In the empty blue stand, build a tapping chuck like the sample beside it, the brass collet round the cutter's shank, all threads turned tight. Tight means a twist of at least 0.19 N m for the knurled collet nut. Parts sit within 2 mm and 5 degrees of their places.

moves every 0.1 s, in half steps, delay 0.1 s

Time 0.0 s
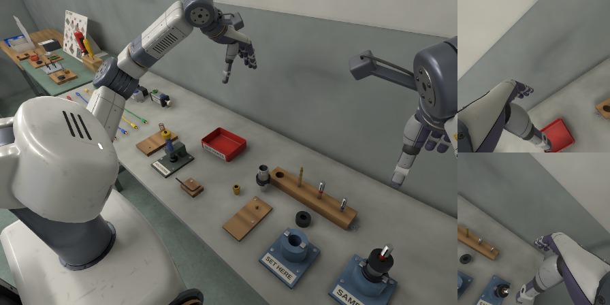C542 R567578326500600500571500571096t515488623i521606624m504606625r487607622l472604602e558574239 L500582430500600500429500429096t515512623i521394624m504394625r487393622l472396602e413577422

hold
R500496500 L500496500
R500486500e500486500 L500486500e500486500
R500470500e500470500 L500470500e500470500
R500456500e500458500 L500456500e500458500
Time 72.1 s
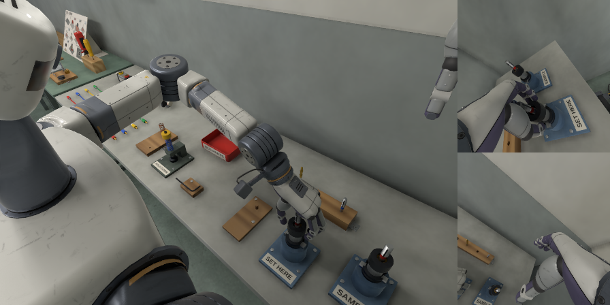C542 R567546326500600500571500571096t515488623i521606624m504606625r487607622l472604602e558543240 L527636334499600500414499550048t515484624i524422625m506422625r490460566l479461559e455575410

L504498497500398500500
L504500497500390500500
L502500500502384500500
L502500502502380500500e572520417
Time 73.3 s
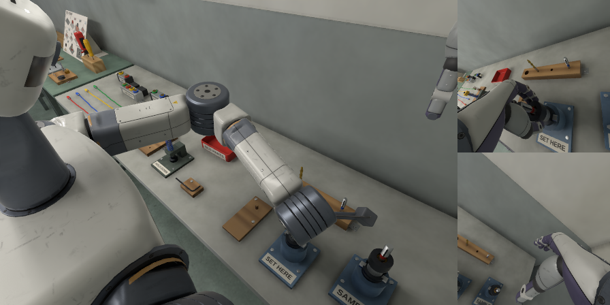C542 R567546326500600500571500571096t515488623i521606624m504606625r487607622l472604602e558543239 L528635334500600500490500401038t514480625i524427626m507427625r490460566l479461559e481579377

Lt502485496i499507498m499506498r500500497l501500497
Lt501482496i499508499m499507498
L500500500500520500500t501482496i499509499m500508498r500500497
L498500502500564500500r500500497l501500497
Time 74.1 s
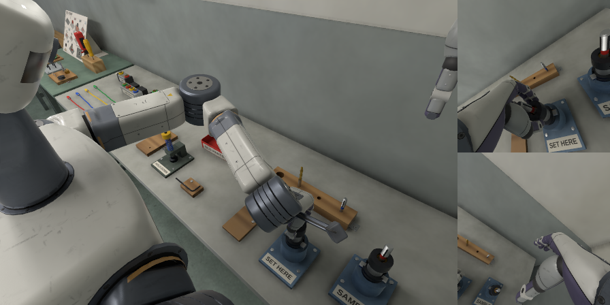C542 R567547326500600500571500571096t515488623i521606624m504606625r487607622l472604602e558543239 L528636334500600500428500431035t515478624i524428625m507428625r491460560l480461554e471582393

L500500500500618500500
L500500500500618498500t500483496r499499498l500499499
L500500500498614498500
L500500500498602500500e458480537
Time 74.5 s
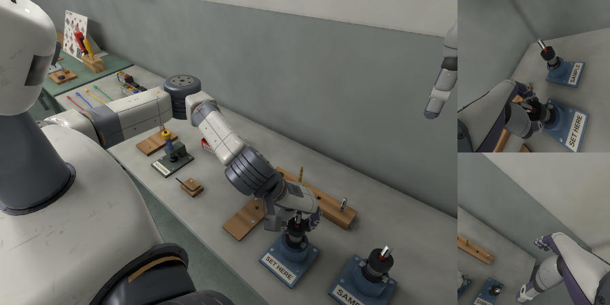C542 R567546326500600500571500571096t515488623i521606624m504606625r487607622l472604602e558543239 L528636334500600501400500497035t515478624i523428625m507427625r491460558l479461553e460584405

L500500500498590500500r500499499l500499499
L500500500498586500500
L502500500498582500500
L502500500498580500500r500498499l500499499
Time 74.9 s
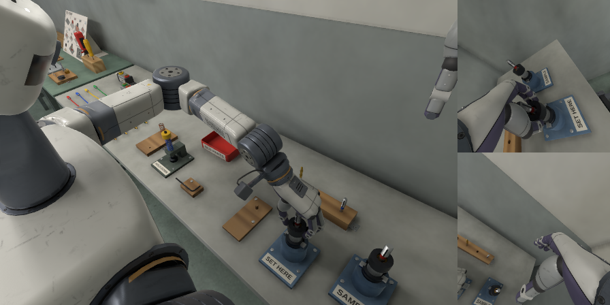C542 R567546326500600500571500571096t515488623i521606624m504606625r487607622l472604602e558543239 L528636334500600501425499566035t515478624i523428625m507427625r490459557l478459551e454581410

L500500500498586500500e522524479
L500500500500590500500
L502500500500598500500
L500500500500608500500e563516437
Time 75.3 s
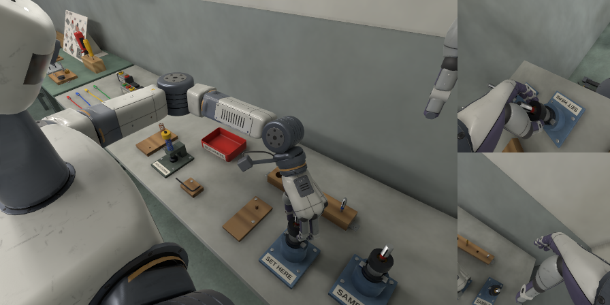C542 R567546326500600500571500571096t515488623i521606624m504606625r487607622l472604602e558543239 L528636334500600500469500595035t515478624i523428625m507427625r490457556l478458551e458585407

L500500498500614500500
L500500498500618498500
L500500498500618500500t500490498i500505499m500505498e569484405
L500500498502620500500t500498500i500501500m500501500
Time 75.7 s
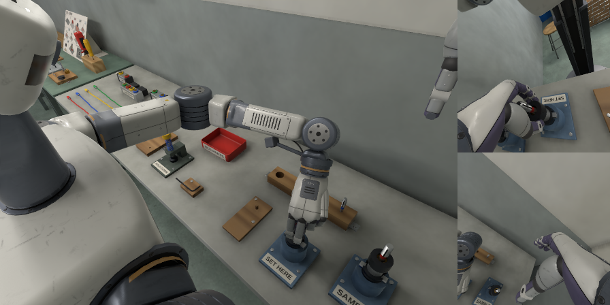C542 R567546327500600500571500571096t515488623i521606624m504606625r487607622l472604602e558543239 L528636334500600500545500589035t515478624i523428625m507427625r490457556l478458551e471588392

L500500498502602500500t500502500i500498500m500498500
L500500498502558500500t500503500i500496500m500496500
L500500500502502500500t499504500i500494500m500494500r500501502l500501501e502494498
L499502504502442500500t499504500m500496500r500503503e477502547
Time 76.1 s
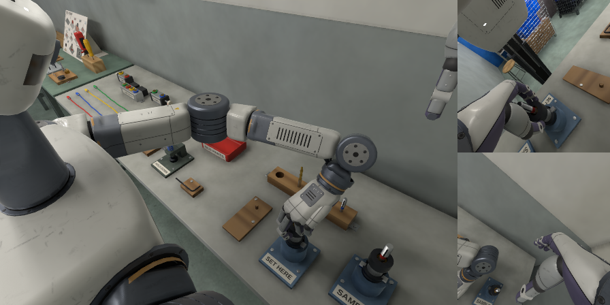C542 R567546326500600500571500571096t515488623i521606624m504606625r487607622l472604602e559543239 L528636334500600499591500542042t515482624i524425625m507425625r490457556l478458551e480584377

L499502504502402500500r500502506l500501504
L499500504500384500500t500501500r500501504l501501503
L500500502500380500500r500500503l501501506e427514598
L500500500500380500500r500500502
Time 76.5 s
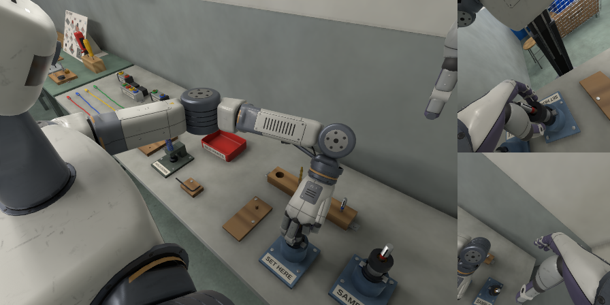C542 R567546327500600500571500571096t515488623i521606624m504606625r487607622l472604602e558543239 L528636334500600501555500584048t515485625i524422625m507422625r490460561l478460554e473587389

L500500500500384498500r500500502l500501504
L500498498498392498500r500500502l500500502e436472567
L500498500498400498500r500500502
L500500500500410498500r500500502l501500501e468440533
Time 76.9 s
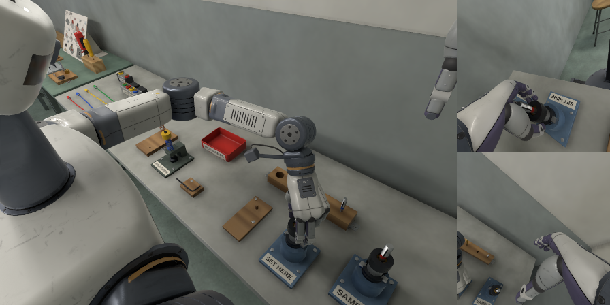C542 R567546326500600500571500571096t515488623i521606624m504606625r487607622l472604602e559543239 L528636334499600501469499595048t515485624i524422625m507422625r490460564l478461559e457582407

L498500498498418498500r500500502e474464523
L498498498498422498500e484506511
L500502498500416500500e490562502
L502498500500408500500e503584485
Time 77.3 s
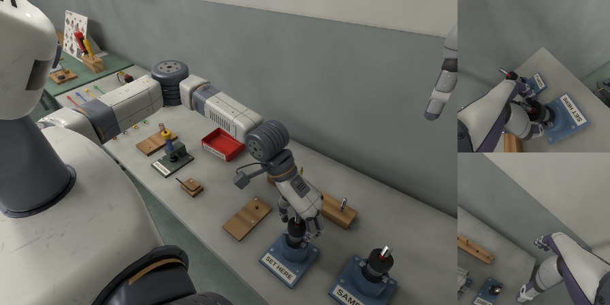C542 R567546326500600500571500571096t515488623i521606624m504606625r487607622l472604602e558543239 L527636334500600500421500562048t515485624i524422625m507422625r490460566l479461559e454582410

L502500500500396500500
L502500500500388500500
L502500500500384500500
L502500500502382500500
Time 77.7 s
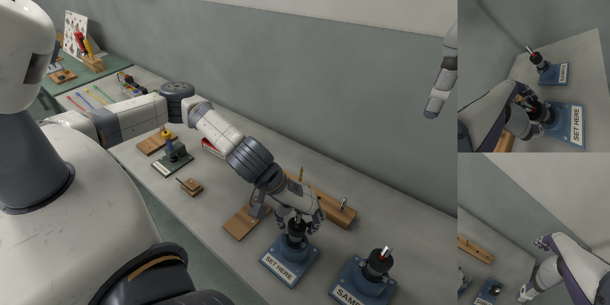C542 R567546326500600500571500571096t515488623i521606624m504606625r487607622l472604602e559543239 L527636334500600499400500493048t515485624i524422625m507422625r490460566l479461559e461592403

L502500500502380500500e575498416
L500500498502382502500e576458418
L500500500502382502500t500495500i500505500m500505500e570446417
L500500500503380504500e561432417
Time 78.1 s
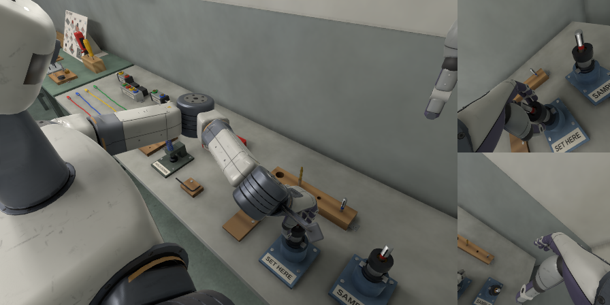C542 R567546326500600500571500571096t515488623i521606624m504606625r487607622l472604602e559543239 L528636334501600499439500421048t515485624i524422625m507422625r490460566l479461559e475588386

L500500500503402504500t500495500i500505500e546434430
L500498500502446502500t500495500i500505500m500505500e522454465
L498500500i500505500m499500500
Lt500499500i500501500m500501500
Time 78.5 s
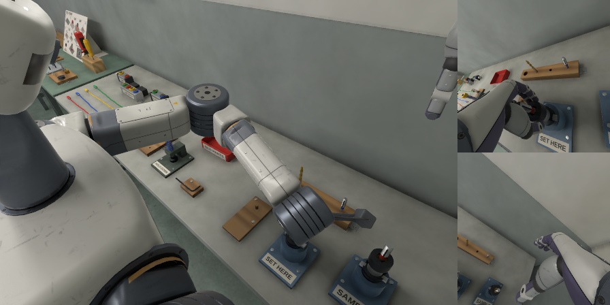C542 R567547326500600500571500571096t515488623i521606624m504606625r487607622l472604602e558543240 L528636334501600500490501401038t515480625i524428626m507427625r490460566l479461559e481579377

Lt501492498i499503499m500503499r500500499l500500499
L500500500500504500500t501490498i499504499m500504499r500500497l500500497
L500500500500542500500t500492498i499503499m500503499
Re502500500 L500500500498586500500t500492498i500504499m500504499r500500497e470488557
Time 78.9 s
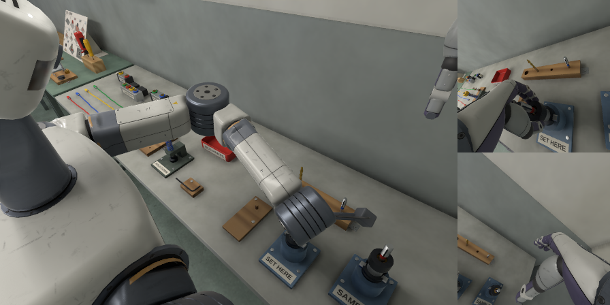C542 R567546326500600500571500571096t515488623i521606624m504606625r487607622l472604602e558543240 L528636334500600500486500401036t515478624i524428625m506427625r490460564l479461558e480578379

L498500500498612500500t500490498i500505499m500505499r500500497l501499497e456510576
L498500500500618500500t500489498i500506499e440540589
L498500500500618500500t500488498i499506499r500500497e429556587
L500500500500618500500t500486497i499507499m500506498r500500497l500500498
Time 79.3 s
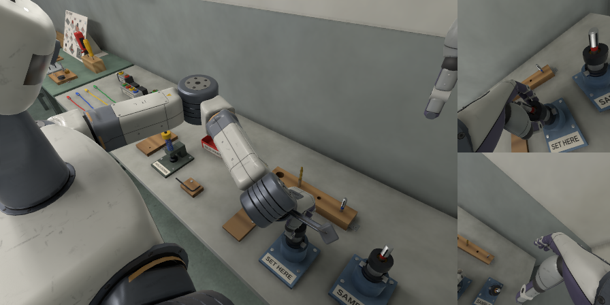C542 R567547326500600500571500571096t515488623i521606624m504606625r487607622l472604602e559543240 L528636334500600500420500440036t516478624i524428625m506428625r491460561l479460555e469584396

L500500500500616500500t500485497i499508499m500507498l500500498
L500500500500616498500t500484497r499499498l500500498
L500500500498606498500i499508498l500499498
L500500500498596500500r499499499
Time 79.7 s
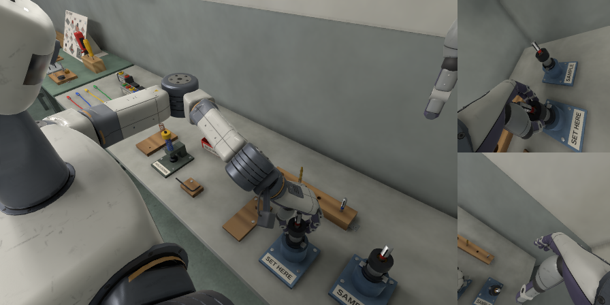C542 R567546326500600500571500571096t515488623i521606624m504606625r487607622l472604602e559543239 L528636334500600501400500507035t515478624i524428625m506428625r491460558l479460553e458584406

L500500500498588502500
L500500500498584500500r500499499l500499499
L500500500498582498500
L500500500500584500500
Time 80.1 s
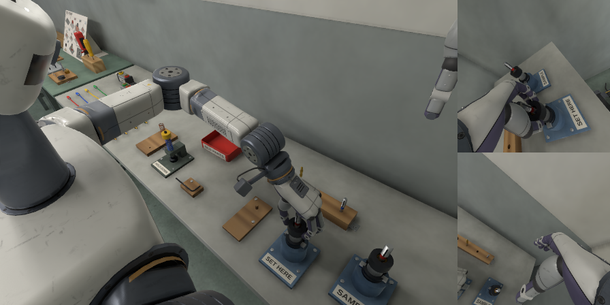C542 R567546326500600500571500571096t515488623i521606624m504606625r487607622l472604602e559543239 L528636334500600500425499566035t515478624i524428625m506428625r490459557l479459551e454581410

L500500500500588500500r500498499e530522474
L502500500500592500500
L502500500500602500500
L500500500500612500500e566512430
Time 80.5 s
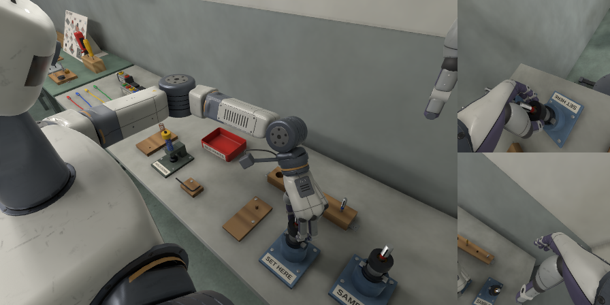C542 R567546326500600500571500571096t515488623i521606624m504606625r487607622l472604602e559543240 L528636334500600500477500597035t515478624i524428625m506428625r490457556l478458551e459586406

L500500498500618500500
L500500498500620500500t500487497i499507499m500506498
L500500498500618500500t500494499i500503500m500503499e565482404
L500500498502614500500t500501500i500499500m500499500
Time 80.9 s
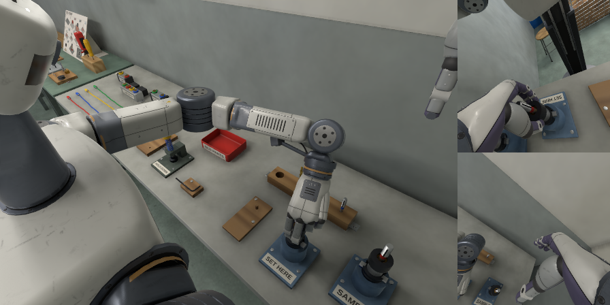C542 R567546326500600500571500571096t515488623i521606624m504606625r487607622l472604602e559543240 L528636334500600499555500584035t515478624i524428625m506428625r490457556l478458551e473587389

L500500498502580500500t500502500i500497500m500497500
Lt500504500i500495500m500495500
L498500502502474500500t499505500i500494500m500495500r500502504l500501503e492500520
L498500502502424500500i500497500r500501503
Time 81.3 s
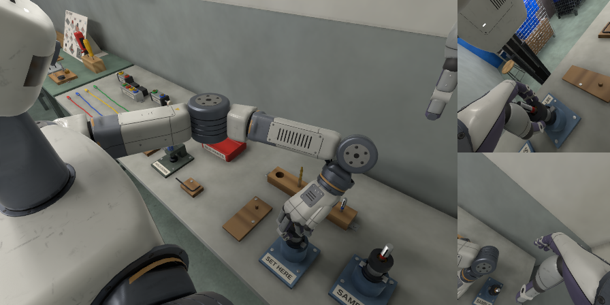C542 R567546326500600500571500571096t515488623i521606624m504606625r487607622l472604602e559543240 L528636334500600499590501543043t516482625i524425625m506424625r490457556l478458551e480584378

L499500504502396500500t499502500r500502507l501502506e448514588
L501502504500390500500r500500504l500501503
L500500502500390500500r500500504e434510588
L500500500500388500500r500500502l500500502
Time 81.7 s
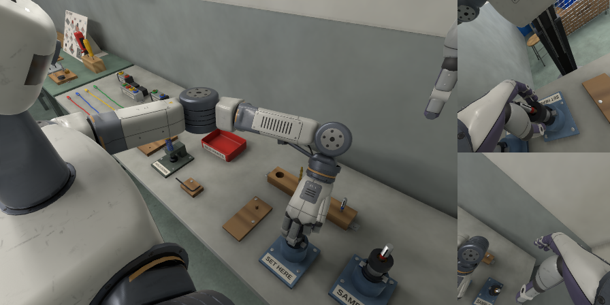C542 R567546327500600500571500571096t515488623i521606624m504606625r487607622l472604602e559543240 L528636334500600501550500587048t515485625i524422625m506422625r490459562l479460556e472587391

L500498500500388498500i500499500r500500502e431486576
L500500500498392498500r500500502
L498498500498400498500r500500502l500500502
L498498498498412498500r500501501
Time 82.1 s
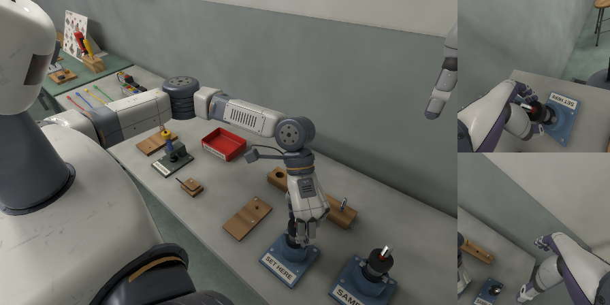C542 R567546326500600500571500571096t515488623i521606624m504606625r487607622l472604602e559543239 L528636334499600501466499594048t515485625i524422625m506422625r490459565l478460558e457583408

L500498498500416498500r500501501e476464523
L500500498500416498500l501501501e484510511
L500500498498416500500e491564498
L500500500498412500500t500494500i500505500m500505500e501582485
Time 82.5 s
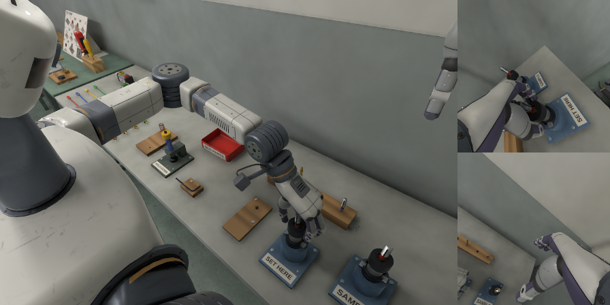C542 R567546326500600500571500571096t515488623i521606624m504606625r487607622l472604602e559543239 L527636334500600500419500559048t515485625i524422625m506422625r490460566l478461560e453584410

L500502502500400500500
L502500502502412498500i500505500
L504498499502450498500t500495500i500501500m500499500
Lt500495500i500499500
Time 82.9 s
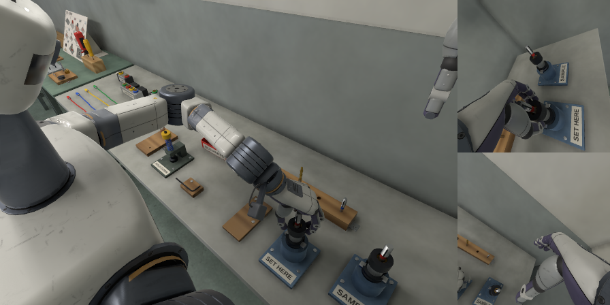C542 R567546326500600500571500571096t515488623i521606624m504606625r487607622l472604602e559543240 L528636334501600500400501502039t515480625i524426625m506426625r490460566l479461560e458593405

Lt501494499i500502500m500502500l500500499
Lt502488497i499506499m500507498r500500497l500500498
L500500500500504502500t502485496i499508499m500509498l501500497
L502502498500540502500m500507498r500500497
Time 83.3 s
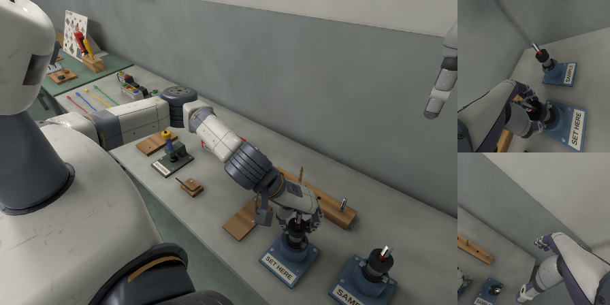C542 R567546327500600500571500571096t515488623i521606624m504606625r487607622l472604602e559543240 L528636334501600500400501499036t515478624i524427625m506427625r490460565l479461558e458593405

L500502498500580502500t501484497i499509499m500507499r500500497l501499497
L498500500500596500500r500500497e470466532
L498500500498592500500t501483496i499509498m500507498l500500498
L500500500498590500500m500508498r500500497l500500498
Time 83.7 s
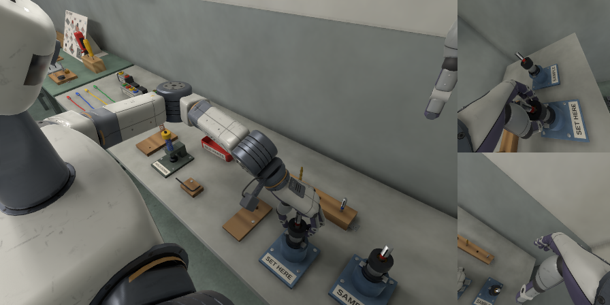C542 R567546327500600500571500571096t515488623i521606624m504606625r487607622l472604602e559543240 L528636334500600501413500549035t515477624i524427626m506427625r490460561l479460555e453587410

L500500498500588500500l500500498
L500500498500588500500r500499497l500499498
L500500498500596500500
L498500498500602500500
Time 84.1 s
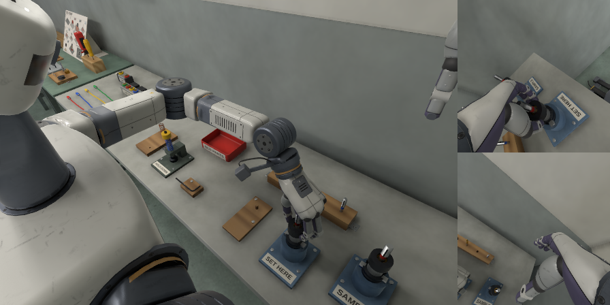C542 R567546326500600500571500571096t515488623i521606624m504606625r487607622l472604602e559543239 L528636334500600501450499587035t515477624i523427625m506428625r490460559l479460553e455589408

L498500498500606500500r499499498l500499499
L498502498500610500500e568486432
L498500498500610500500
L498500498500612500500t495483496r500498499l500499499e571462415
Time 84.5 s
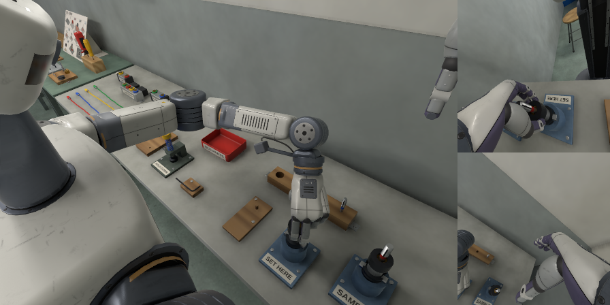C542 R567546326500600500571500571096t515488623i521606624m504606625r487607622l472604602e559543240 L528636334500600500531500595034t520477624i523428625m505428625r490458556l478459552e470589393

L500500498500610500500t492484496e563458413
L504500499502610498500t489484496i500505499
L503502495502578500500t488486496m501508497
L504502491502536500500t486489496m501509497
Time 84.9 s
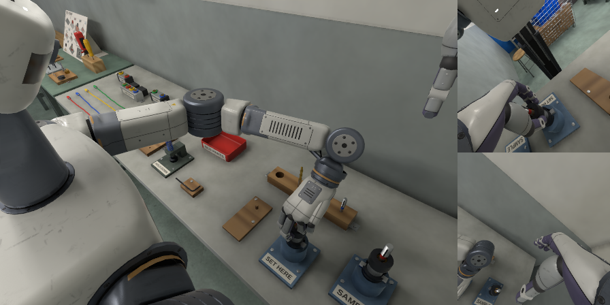C542 R567546327500600500571500571096t515488623i521606624m504606625r487607622l472604602e559543240 L527636335500600499588500548027t524472623i523433624m506428625r490457556l478458551e480584378

hold
L504500489
L506500489500502498500
Lt485491497i501500500e503490495
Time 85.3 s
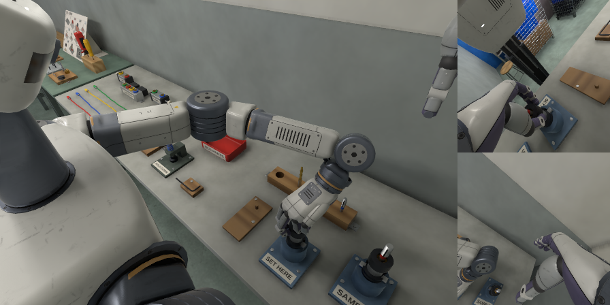C542 R567546327500600500571500571096t515488623i521606624m504606625r487607622l472604602e559543240 L527636336499600500591501542025t524471623i523434624m507428625r490457556l478458551e481583377

hold
hold
Li499502500
Lt494496499i499501500m500505499
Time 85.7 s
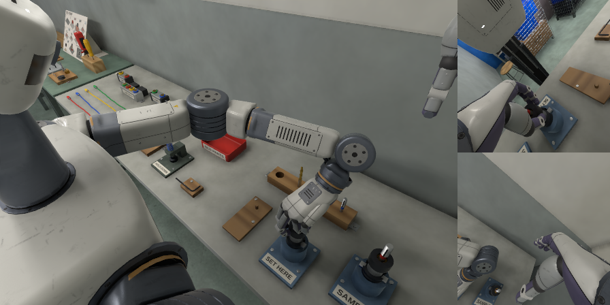C542 R567546327500600500571500571096t515488623i521606624m504606625r487607622l472604602e559543240 L527636336499600500591501541025t524471623i524434624m507428625r490457556l478458551e481582377

Lt498499500i499500500m500501500
Lt500502500i501498500m500498500
L504500489t498504500i501496500m500496500
Lt495509501i501492500m500493500r500501501l500501501
Lt491511501i500490501r500501502
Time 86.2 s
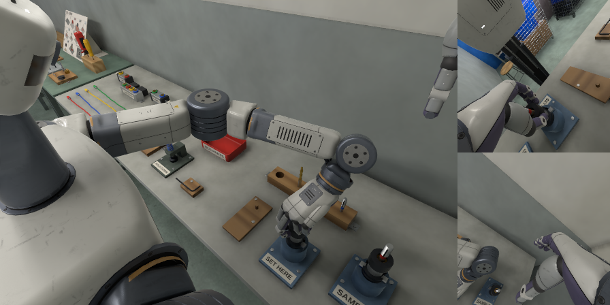C542 R567546326500600500571500571096t515488623i521606624m504606625r487607622l472604602e559543240 L527636334499600499591501541032t527475623i524431624m507425625r490457556l478458551e481582376

Lt489511501i499492501m499498500r500502506l501502505
Lt487509500i499496501r500501504l501501503
Lt494502500r500502507l501501506
Lt499499500r500501505
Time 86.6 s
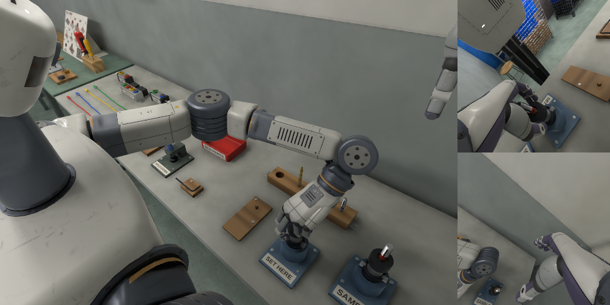C542 R567546326500600500571500571096t515488623i521606624m504606625r487607622l472604602e559543240 L528636334500600500591500541051t514487624i524422625m506421625r490459561l478460555e481582376

L502502502500482500500l500501504
L502502500500442500500r500500502l500500502
L500500500500404500500t501498500i500501500m500501500e460518575
L500498502500386500500t500492500i500504500m500504500r500500499l501500499
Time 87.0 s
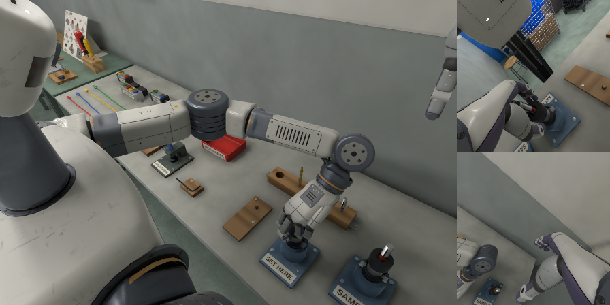C542 R567546326500600500571500571096t515488623i521606624m504606625r487607622l472604602e559543240 L528636334500600500578500563049t515485624i524422625m506422625r490460565l478461559e477584384

L501498504498402500500t500497500i500501500m500501500r500500501l501500500e443506582
L500500500498442500500t500492499i500505499m500504499r500500499l500500499
L502500498t500502500i500499500m500499500r500500501l500500501
Li500499500
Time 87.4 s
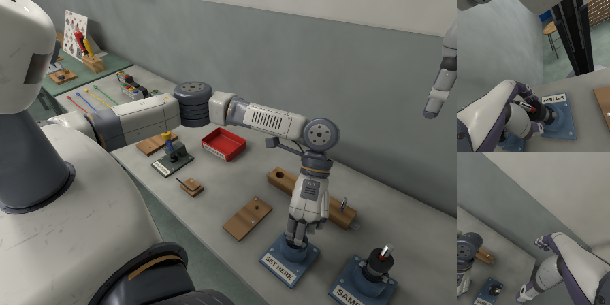C542 R567546327500600500571500571096t515488623i521606624m504606625r487607622l472604602e559543240 L528636334500600500533500595040t515480624i524425625m506425625r490460565l479461559e469585395

Li500504501m500504501
Li500505500
Li500505500m500505500
Li500502500m500506500
